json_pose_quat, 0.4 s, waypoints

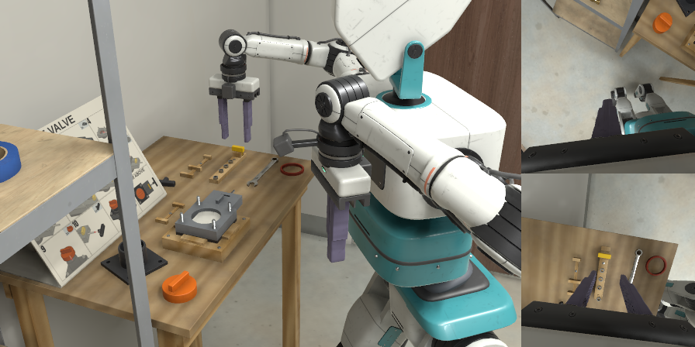R 282 -554 97, 0 1 -100, -80 59 0, 56. L 280 230 229, 0 0 -100, 0 -100 0, 0. Base. Camera 583 1008 804, -20 -86 -46, -97 24 -2
{"right": {"position": [0.282, -0.554, 0.097], "rotation": [0.003, -0.451, 0.893, 0.004], "gripper": 0.056}, "left": {"position": [0.280, 0.230, 0.229], "rotation": [0.001, 1.000, 0.001, -0.001], "gripper": 0.000}, "base": [0.000, 0.000, 0.000]}

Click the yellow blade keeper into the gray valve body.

{"right": {"position": [0.271, -0.598, 0.073], "rotation": [-0.002, -0.447, 0.894, -0.001]}, "left": {"position": [0.280, 0.230, 0.228]}}
